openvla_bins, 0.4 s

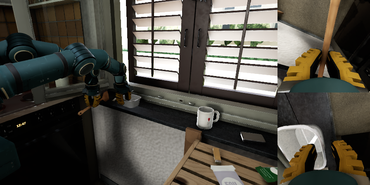R -83 45 1060, 12 86 50, -64 45 -62, 33. L -261 68 1020, -4 95 32, -94 -14 30, 9. Camera 454, -2 -94 -33

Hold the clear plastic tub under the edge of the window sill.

128 131 130 128 128 128 91 128 128 128 128 128 128 10
